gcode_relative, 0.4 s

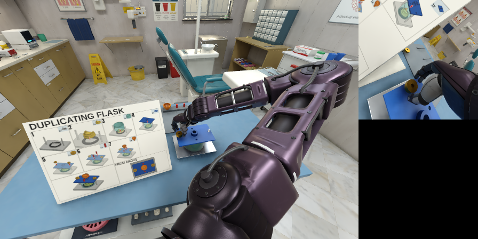R 310 -412 104, 0 -1 -100, 97 -26 0, 37, tips 12 13 105, 20 63 106, 5 63 106, -9 35 47, -18 35 43. Base. Head -57 41. Camera 95 -74 530, 41 -63 -66, -84 -54 0

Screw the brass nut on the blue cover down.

G91 G1 X10.8 Y-9.3 Z-0.8 A0.0 B0.0 C0.0 S55.8
M100 (thumb) -0.1 2.5 0.1
M100 (index) 0.6 -1.2 0.1
M100 (ring) 0.0 -0.4 3.5
M100 (little) 1.0 -0.5 3.4
